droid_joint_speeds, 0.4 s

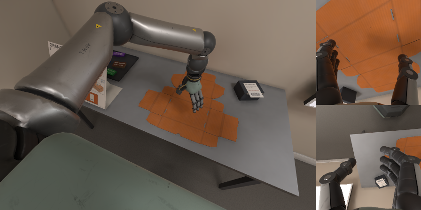R joints -2 132 16 127 -70 39 51, 382 -370 377, 0 0 -100, 0 100 0, 51, tips 0 -36 145, 23 33 146, 0 33 146, -23 33 146. L joints 98 14 -111 79 -71 11 36, 584 66 133, 0 -1 -100, 50 87 -1, 126, tips 0 76 145, 23 -74 147, 0 -74 147, -23 -74 147. Torso joints 755. Base. Head 24 54. Camera 121 28 691, 53 24 -81, 41 -91 0

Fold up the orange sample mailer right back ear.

[0.01, 0.00, 0.00, 0.00, -0.01, 0.01, -0.01, 0.60, 0.000, 0.000, 0.000, 0.000, 0.000, 0.000, 0.000, 0.000, 0.000, 0.000, 0.000, 0.000, -0.27, -0.09, 0.01, -0.36, 0.06, -0.14, 0.91, 0.00, 0.000, 0.000, 0.000, 0.000, 0.000, 0.000, 0.000, 0.000, 0.000, 0.000, 0.000, 0.000, -0.004, 0.000, 0.000, 0.000, 0.00, 0.00]
